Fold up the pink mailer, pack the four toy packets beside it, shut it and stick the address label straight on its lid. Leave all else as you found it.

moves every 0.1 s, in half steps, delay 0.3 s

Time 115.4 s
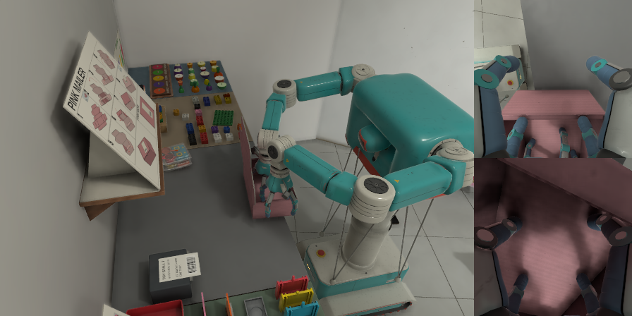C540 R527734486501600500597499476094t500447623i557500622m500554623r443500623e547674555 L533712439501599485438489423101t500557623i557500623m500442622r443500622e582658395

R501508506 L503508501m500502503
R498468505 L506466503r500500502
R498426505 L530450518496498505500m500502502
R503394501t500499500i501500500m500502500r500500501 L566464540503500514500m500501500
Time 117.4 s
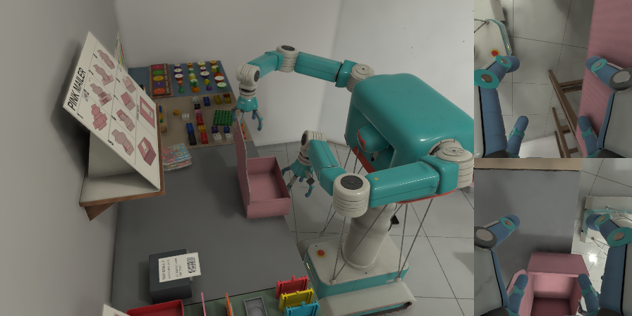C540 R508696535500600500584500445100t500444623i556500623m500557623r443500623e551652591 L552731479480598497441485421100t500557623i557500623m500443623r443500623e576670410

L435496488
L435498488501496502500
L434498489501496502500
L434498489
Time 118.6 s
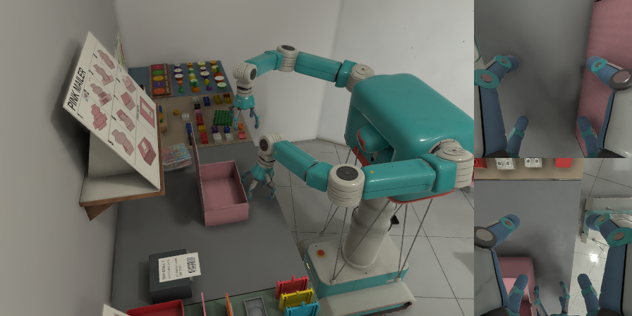C540 R507696537501600500583499445100t500444623i556500623m500557623r443500623e552653592 L519726470479598496446485417100t500556623i557500623m500443623r443500623e575669418

L528458411
L533458415
L541458422500500496500
L553458429502500490500
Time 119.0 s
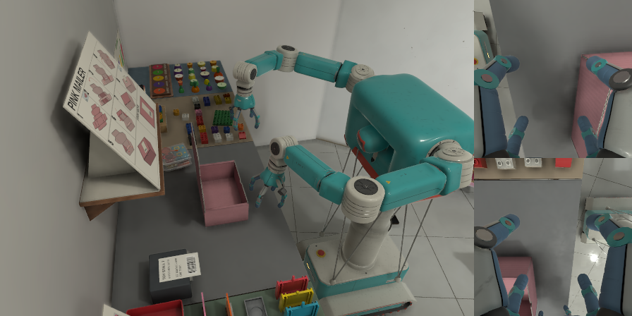C540 R507696537501600500583499445100t500444623i556500623m500557623r443500623e552653592 L525717452479598496447485417100t500556623i557500623m500443623r443500623e580663399

L566456436502500487500
L575458445502500487500
L579460452502500486500e550472449
L581460456503500485500e555470454
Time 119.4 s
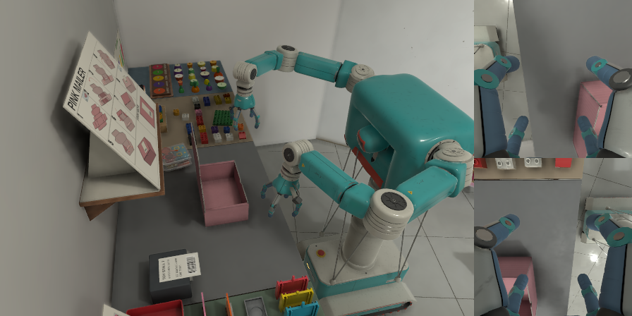C540 R507696537501600500583499444100t500444623i556500623m500557623r443500623e552653592 L535708435483599497446488417100t500556623i557500623m500443623r443500623e589658382

L581460456503500485500
L580462454503500485500
L561468466502500490500
L530484484
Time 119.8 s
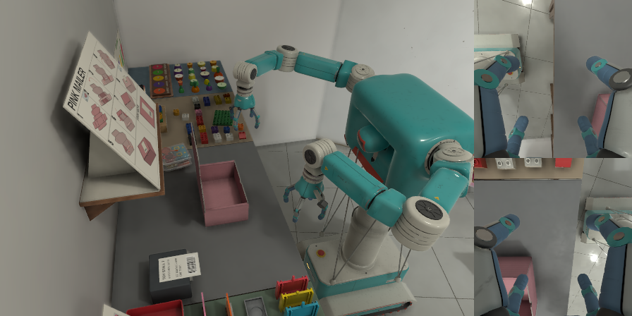C540 R507696537501600500583499445100t500444623i556500623m500557623r443500623e552653592 L552700424493600499445495417100t500556623i557500623m500443623r443500623e601652370

L508494498501500497500
hold
hold
hold
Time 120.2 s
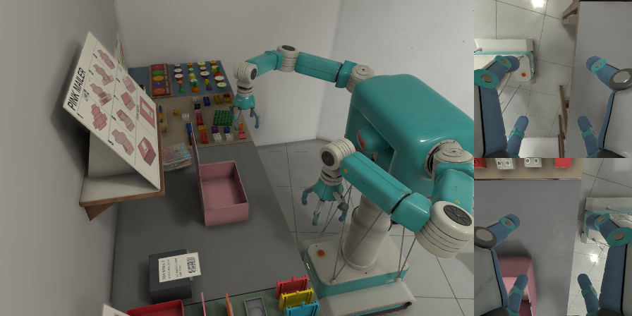C540 R507696537500600500583500445100t500444623i556500623m500557623r443500623e552653592 L563695418499600500445500417100t500556623i557500623m500443623r443500623e610649364

hold
R505496502 L503498501
L504496500
hold
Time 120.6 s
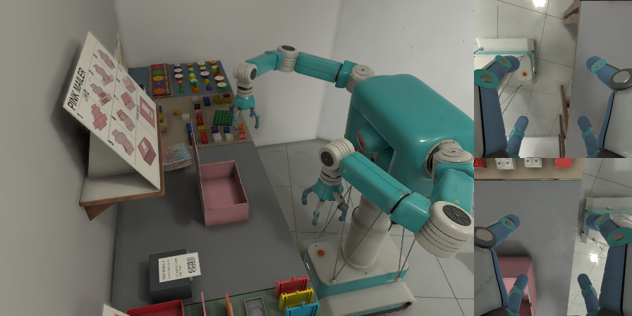C540 R507696537501600500583499444100t500444623i556500623m500557623r443500623e552653592 L563695418500600500445500417100t500556623i557500623m500443623r443500623e610649364

hold
L503498501
B503500500
R503496501 B511500500
B522500499
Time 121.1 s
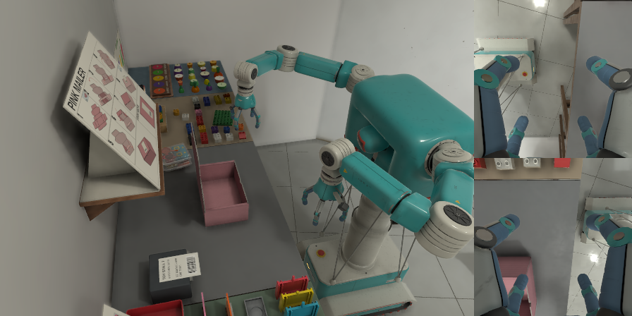C540 R507696537501600500583500444100t500444623i556500623m500557623r443500623e552653593 L563695418500600500445500417100t500556623i557500623m500443623r443500623e611649363

B533500498
B543500498
B551500497
B557500496
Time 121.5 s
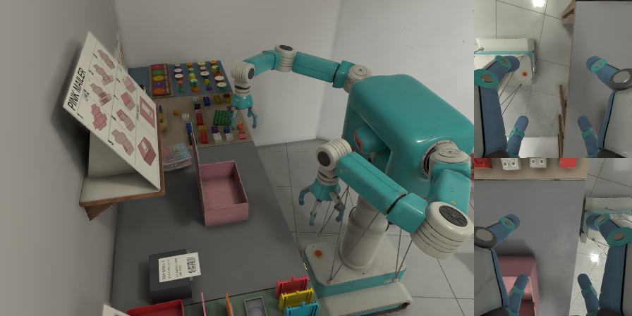C540 R503695536500600500583500444100t500444623i556500623m500557623r443500623e547653592 L559694417500600500445500417100t500556623i557500623m500443623r443500623e606649362

B562499496
B565499496
B565499498
B563499500
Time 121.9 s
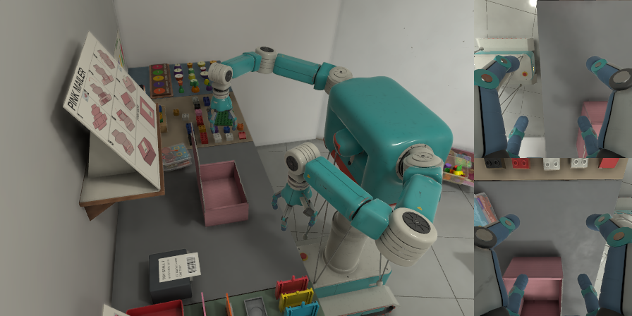C540 R481695532500600500583500444100t500444623i556500623m500557623r443500623e526653588 L536695413500600500444500417100t500556623i557500623m500443623r443500623e584649358

B560499501
L503496501 B554499501
B546499501
B537499501
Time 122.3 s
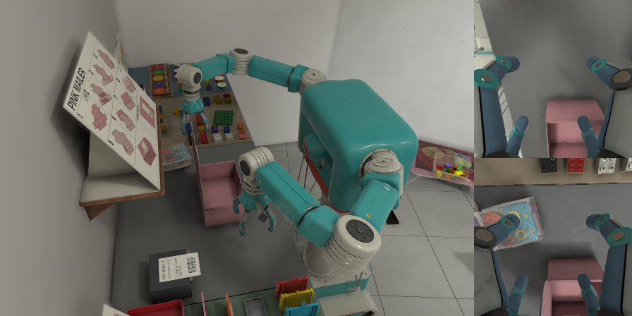C540 R454696528501600500582499443100t500444623i556500623m500557623r443500623e500653584 L507695409500600500443500418100t500556623i557500623m500443623r443500623e554649353

L505496502498500501500 B527499502
B516499503
hold
hold
